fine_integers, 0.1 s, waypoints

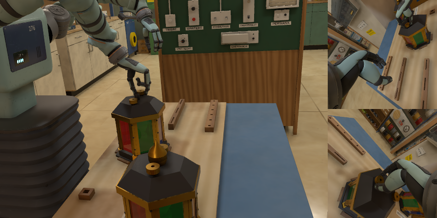R 426 41 202, 0 -1 -100, 100 0 0, 11, tips 11 23 104, 14 55 106, 5 38 58. L 405 312 289, 0 0 -100, -79 61 0, 34, tips 13 -16 104, 20 -62 105, 6 -62 105. Base. Camera 720 -859 491, -23 91 -35, 97 21 -8
42596,4055,20192,22169,22199,-75,1094,1055,2288,10447,1397,5501,10587,543,3783,5844,40541,31217,28893,13805,-28219,-14,3376,1275,-1601,10427,2013,-6249,10536,571,-6224,10481,0,0,0

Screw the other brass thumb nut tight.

42580,4041,20254,22227,22228,26,883,1355,2088,10447,1197,5701,10587,542,3780,5763,40556,31209,28888,13655,-28272,23,3372,1312,-1582,10427,2011,-6255,10533,575,-6227,10483,16,19,-1
